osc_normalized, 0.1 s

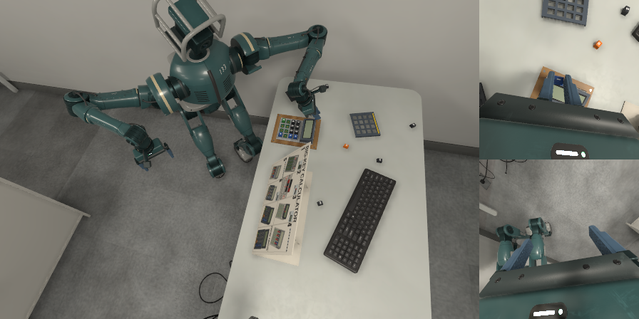R 277 -365 186, 0 0 -100, 0 -100 0, 110. L 406 378 106, 29 44 -85, 84 -54 0, 19. Base. Camera 942 -200 1134, -45 13 -88, 48 87 -12

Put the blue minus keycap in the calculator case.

[0.000, 0.000, 0.000, 0.000, 0.000, 0.000, -1.00, -0.042, -0.169, -0.030, 0.007, -0.010, -0.052, 0.70, 0.000, 0.000, 0.000]
